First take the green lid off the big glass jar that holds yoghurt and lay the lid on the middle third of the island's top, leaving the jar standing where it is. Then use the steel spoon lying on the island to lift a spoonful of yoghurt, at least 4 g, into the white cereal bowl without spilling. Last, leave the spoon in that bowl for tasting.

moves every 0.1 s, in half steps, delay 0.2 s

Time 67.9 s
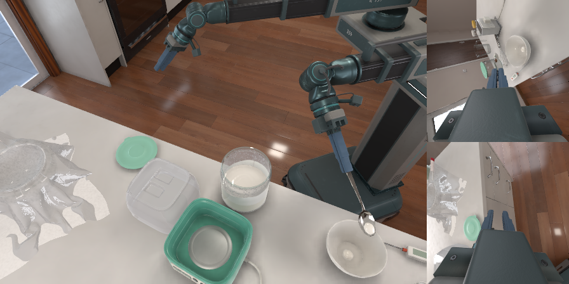C551 R439671478436576490552552568020e504623488 L573655348524550417487587548003e583623406

L511550472531500508500
L510540476527500509500
L508532480522500509500
L506522485517500507500
L506512491512500503500
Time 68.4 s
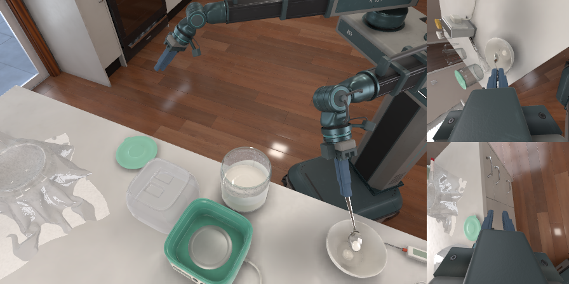C551 R439671478436576490552552568020e504623488 L575671340518577439479564574003e587623390

L504504495
hold
hold
hold
hold
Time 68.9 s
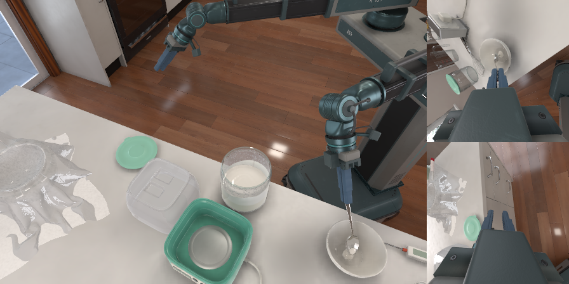C551 R439671478436576490552552568020e504623488 L576674338517582445478558579003e588623384

hold
hold
hold
hold
hold
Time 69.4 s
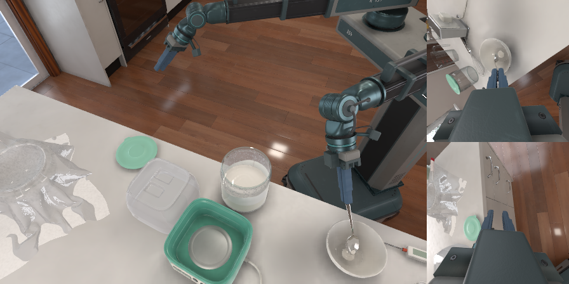C551 R439671478436576490552552568020e504623488 L576674338517581445478558578003e588623384

hold
hold
hold
hold
hold
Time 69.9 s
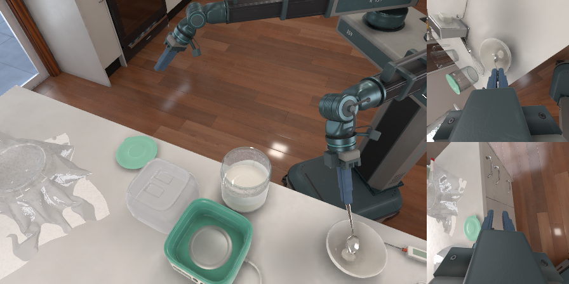C551 R439671478436576490552552568020e504623488 L576674338517581445478558578003e588623384

hold
L500486504492502499500
L501470509481502494500
L497448518467500491500
L495430524458500487500
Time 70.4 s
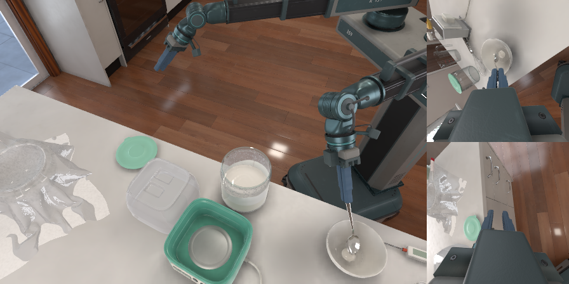C551 R439671478436576490552552568020e504623488 L575673339517579441479561576003e588623385

L493414534452500485500
L489406543449500486500
L481402553451502487500
L473408558458508487500
L449438564471522493500
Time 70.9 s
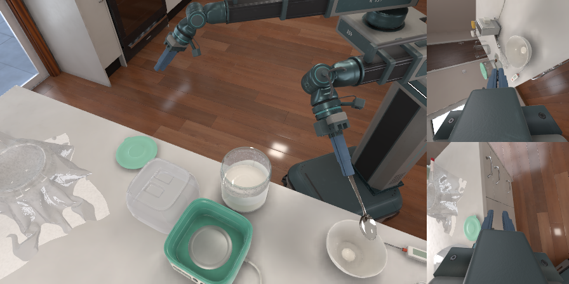C551 R439671478436576490552552568020e504623487 L573653348524547415488588545003e584623404

L426470567488538497500
L410490574496546499500
L408500580502548501500
L410502585502548501500
L414502591503548499500
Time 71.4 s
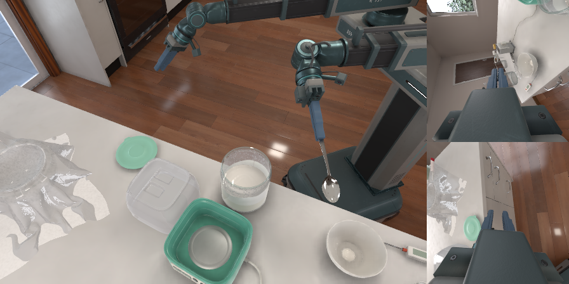C551 R439671478436576490552552568020e504623488 L555643367499531405501595531003e581623425

L418502597503546499500
L424506593504542500500
L437526565515534495500
L451548530523524490500
L467558496529512488500
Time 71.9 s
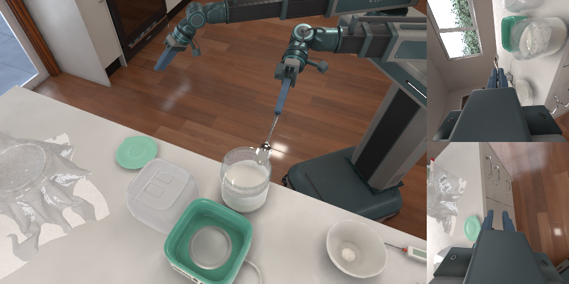C551 R439671478436576490552552568020e504623487 L535644390464533413514595530003e583623441

L478558474529504486500
L484552465525500486500
L484542465522500487500
L485536468520500488500
L487534469519500490500
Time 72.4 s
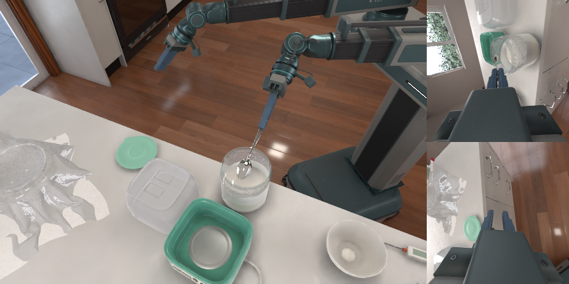C551 R439671478436576490552552568020e504623488 L524659388461558428529582550003e576623433

L488532471519500490500
L489532474519500490500
L489532474522500489500
L490530477522500489500
L491526479520500488500
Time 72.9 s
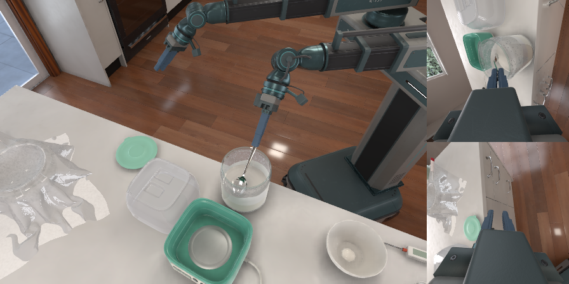C551 R439671478436576490552552568020e504623488 L520668381467572439536570562003e567623421

L492522482517500490500
L495516485514500493500
L497510490510500496500
hold
L504494501497500501500
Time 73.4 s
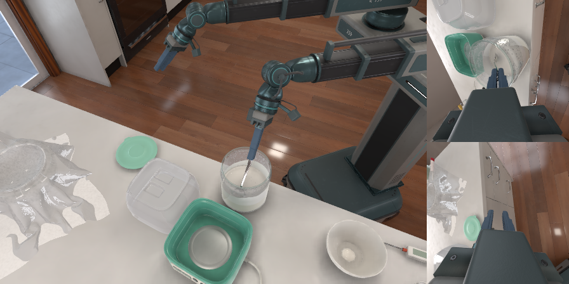C551 R439671478436576490552552568020e504623488 L517676375475585453542553573003e559623409

L513468520480500512500
L526436543460500520500
L546398579442500531500
L558366603431500537500
L554348592431500539500
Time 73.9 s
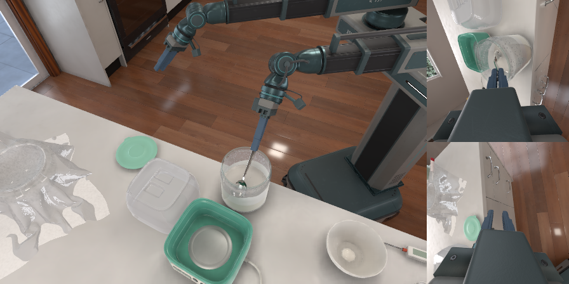C551 R439671478436576490552552568020e504623488 L520671379469576442538565566003e565623418

L535350563436500537500
L518380535450500528500
L509416514467500519500
L504452501483500510500
hold
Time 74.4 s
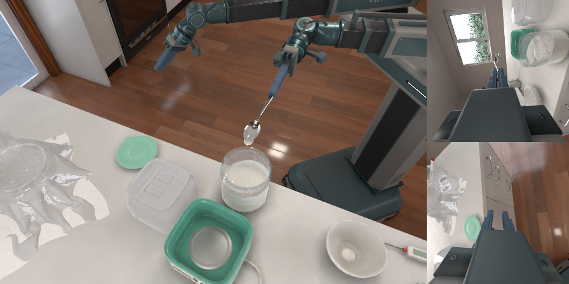C551 R439671478436576490552552568020e504623487 L531635400452518414510598516003e586623448

hold
L502496501
L502496501500500500500
hold
hold
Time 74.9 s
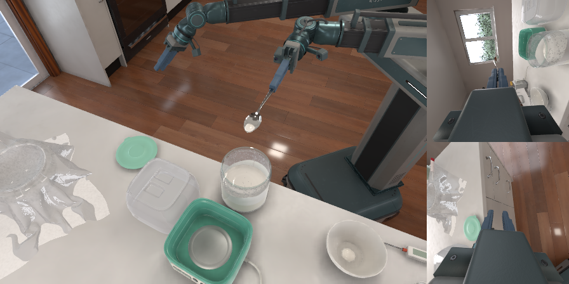C551 R439671478436576490552552568020e504623488 L531631400452513413506599511003e586623449

hold
hold
hold
hold
hold
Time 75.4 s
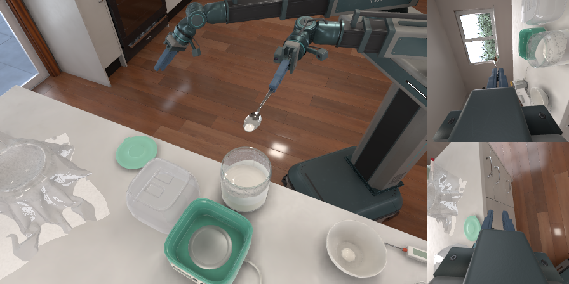C551 R439671478436576490552552568020e504623488 L531631400452513413507599511003e586623449

L505496498
L509496488500496500500
L516496476500492500500
L526496461500486500500
L535496449500480500500
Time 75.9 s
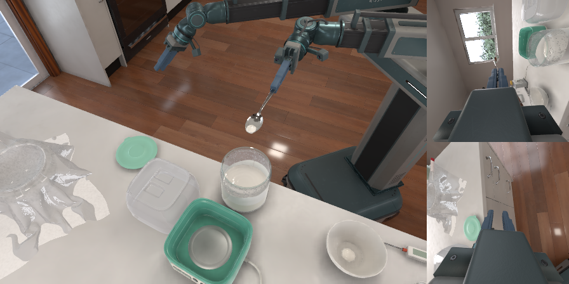C551 R439671478436576490552552568020e504623488 L532631398454513412506599511003e586623448

L544496438499476502500
L552496430499472502500
L557496428500470500500
L558496431500470500500
L561496434500468500500
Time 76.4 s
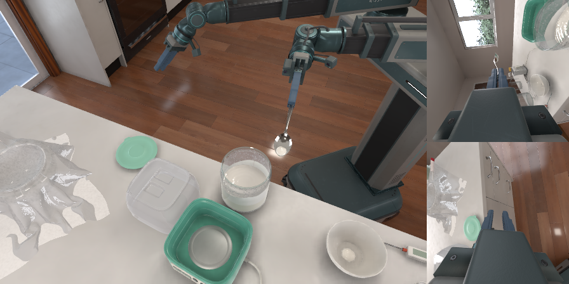C551 R439671478436576490552552568020e504623488 L541631384470513405504599512003e585623440

L565496435500466500500
L566496438500466500500
L568496439500466500500
L569498441500466500500
L566504447502466501500
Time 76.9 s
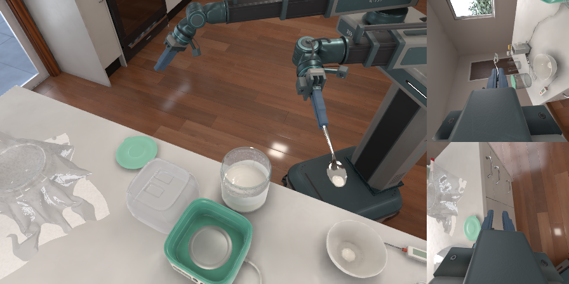C551 R439671478436576490552552568020e504623488 L558631364503513401500599513003e583623428

L552522461512472503500
L537544472521480506500
L521566480531490508500
L510580487539498511500
L508584486542500513500
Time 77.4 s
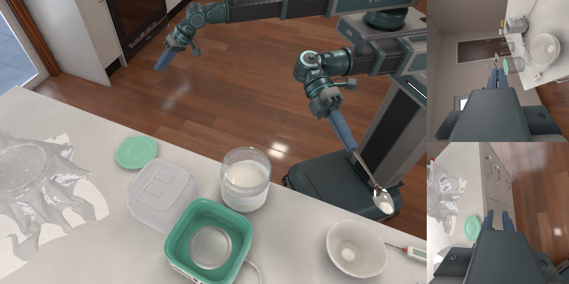C551 R439671478436576490552552568020e504623488 L571637352526521406495598521003e581623415

L510582480542500513500
L510576476540500512500
L509568473538500513500
L509558471534500512500
L511550472530500510500
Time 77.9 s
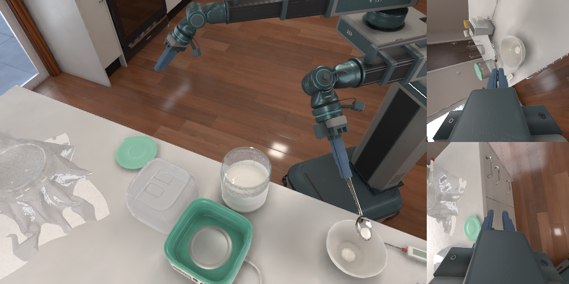C551 R439671478436576490552552568020e504623488 L573661346523560423484580558003e584623403

L510540476527500509500
L508532480523502507500
L508520486517500505500
L506512491511500504500
hold
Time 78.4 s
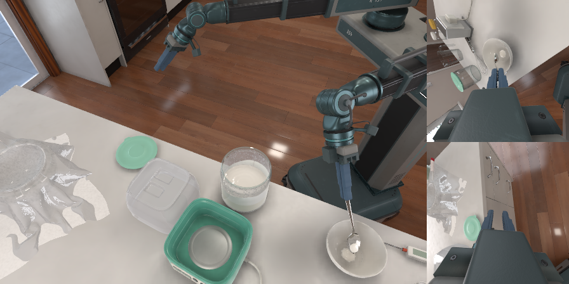C551 R439671478436576490552552568020e504623488 L575673339517579442479561576003e588623388

L503498499
hold
hold
hold
hold
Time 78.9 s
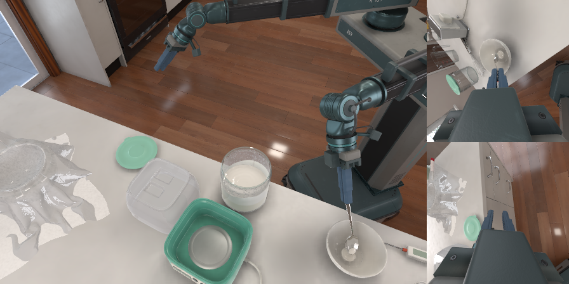C551 R439671478436576490552552568020e504623488 L576674338516581444478558579003e589623384

hold
hold
hold
hold
hold
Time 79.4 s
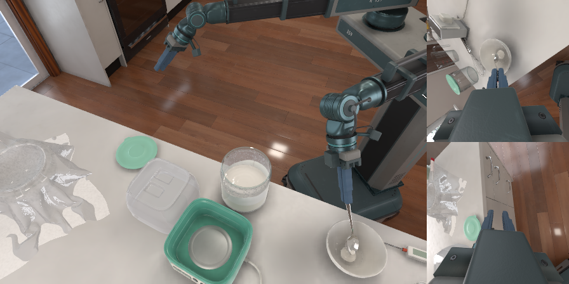C551 R439671478436576490552552568020e504623488 L576674338516581444478558578003e589623384

hold
hold
hold
hold
hold
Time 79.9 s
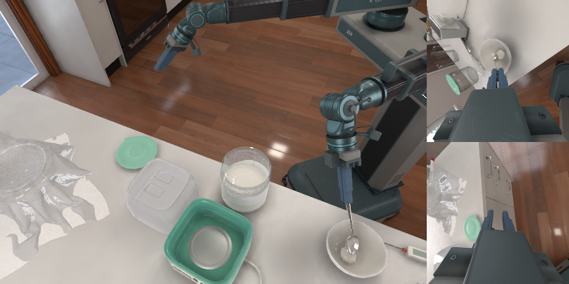C551 R439671478436576490552552568020e504623488 L576674338516581444478558578003e589623384

L502496501
L501488503494500498500
L500478506487500495500
L500462511477500493500
L499448514467500491500
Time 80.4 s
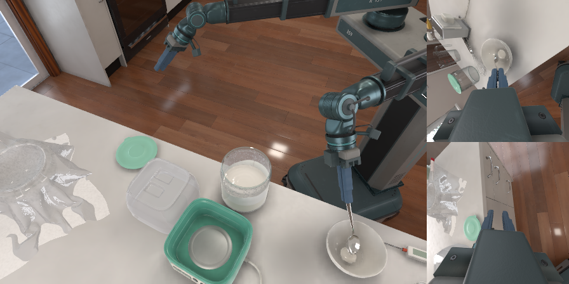C551 R439671478436576490552552568020e504623488 L576674338517580443479560577003e589623385

L496438520463500490500
L496436522466500488500
L496448520473500491500
L497462514483500495500
L500478506490500498500
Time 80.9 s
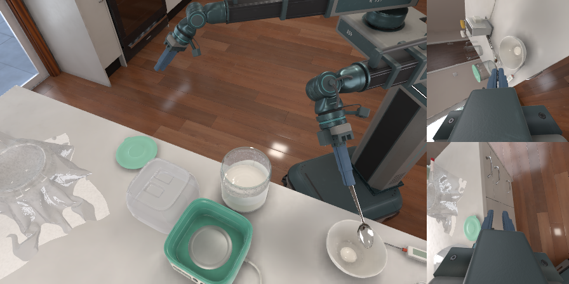C551 R439671478436576490552552568020e504623488 L575661343523560423484580558003e585623399

hold
hold
hold
hold
hold
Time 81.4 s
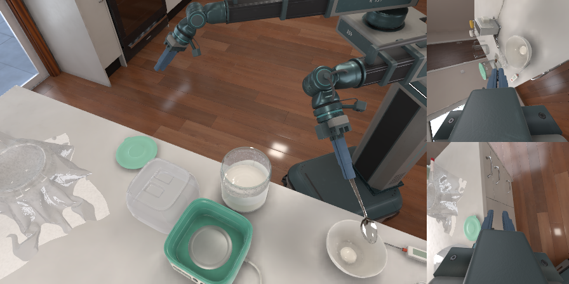C551 R439671478436576490552552568020e504623488 L574656345524552418486585551003e584623403

hold
R502502501 L502502501
R502514501e498516499 L502514501e500516500
R502528501e498532499 L502528501e500532500
R502540501e496540499 L502540501e500540500
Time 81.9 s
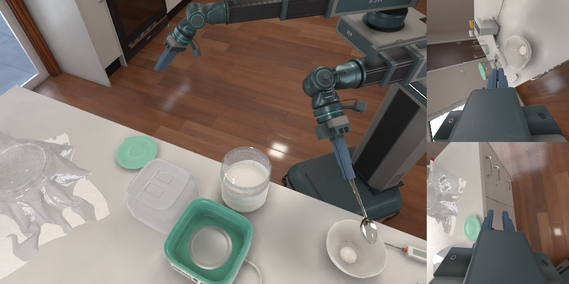C551 R439672478436576490552552568020e504623488 L574657345524553418486585551003e584623403

R502550501e494544500 L502550501e501544498
R502552501e492544499 L502552501e501544496
R502550501e494544500 L502550501e501544498
R503548499e496544499 L504548501e501544498
R503548499e496544499 L504548501e501544498
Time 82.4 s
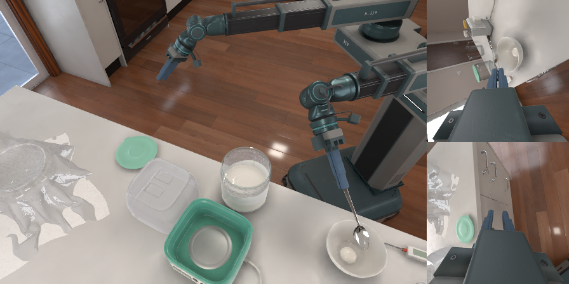C551 R439684478438577490553551568020e503634487 L574670345524554419486584552003e584634402

R502548501e496544499 L502548501e499544497
R502546501e497544501 L502544501e498544499
R502548501e497544501 L502546501e498544499
R502548501e498544499 L502546501e498544499
R502542501e502544501 L503540499e497544501
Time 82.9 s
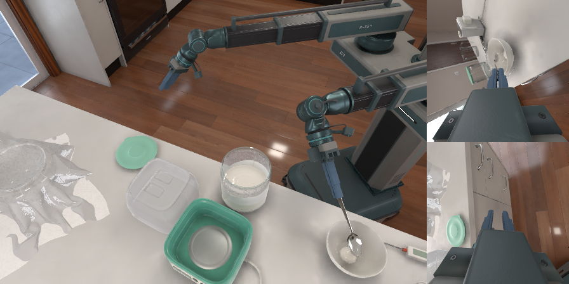C551 R439697478438578490553551568020e503647487 L574682345524554419486584552003e584647402

R502530501e506540500 L503528499e497540503
L502512501
hold
hold
hold
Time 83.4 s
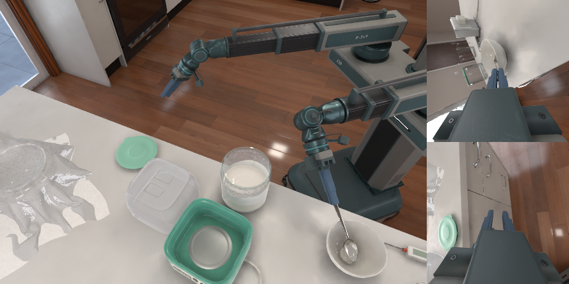C551 R439705478436576490552552568020e504657488 L574690345524553418486585551003e584657403

hold
hold
hold
L502496501500500500521
hold
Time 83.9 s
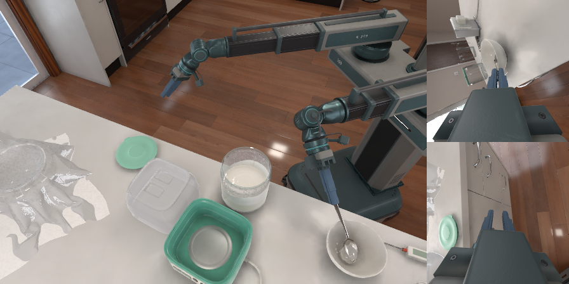C551 R439705478436576490552552568020e504657488 L574690345524553418486585551003e584657403

hold
hold
hold
hold
L501496503500500500503
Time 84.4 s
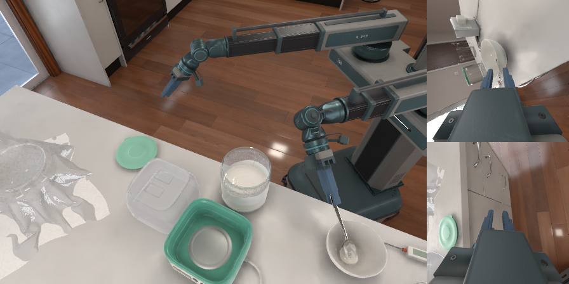C551 R439705478436576490552552568020e504657488 L574690345524553418486585551024e584657403

L500494506498500499500
L499492514496500499506
L496490522496500499500
L494488526494500500507
L493486527494500500500
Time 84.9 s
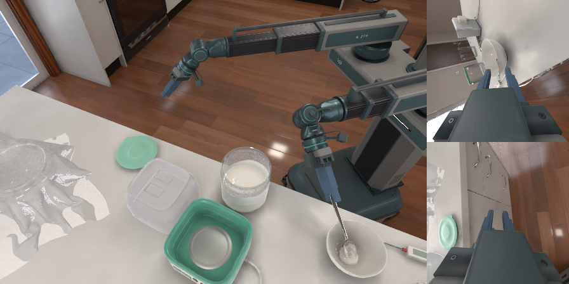C551 R439705478436576490552552568020e504657488 L573689347524551418487586549033e584657404

L495486528494500498506
L495486528494500498500
L494488526494500498500
L496490520
L497492512498500499500
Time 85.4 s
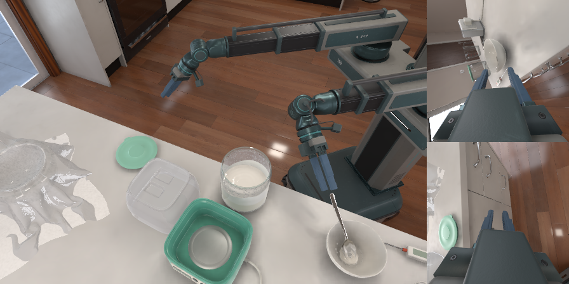C551 R439705478436576490552552568020e504657488 L571686354525546415488589545046e582657411

hold
L502496501499500502503
hold
L502498501500500500500
hold
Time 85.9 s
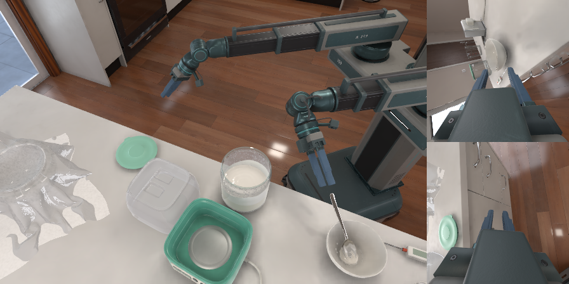C551 R439705478436576490552552568020e504657488 L570685357525545414488589543046e581657414

hold
hold
hold
R503494499 L503494499
R503482499e500486500 L503482499e498486499
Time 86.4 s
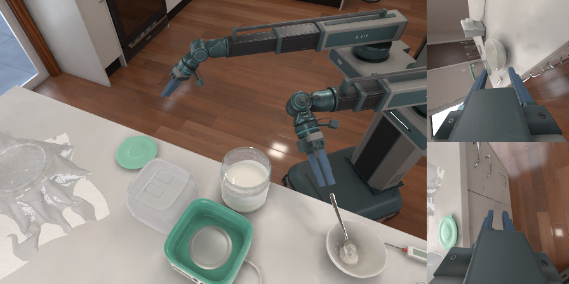C551 R439705478436576490552552568020e504657488 L570685357525545414488589543049e581657414

R502466501e498468499 L503466499e498468499
R502450501e502458501 L502450501e497458501
R502444501e504456501 L502444501e497456501
R502444501e504456501 L502446501e499456502
R502452501e498456499 L503454499e500456500
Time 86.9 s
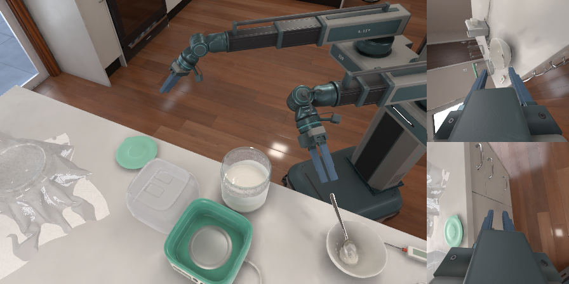C551 R439698478436576490552553568020e504651488 L570678357525544414488590543049e581651414

R503466499e496466500 L502468501e499466497
hold
hold
hold
hold
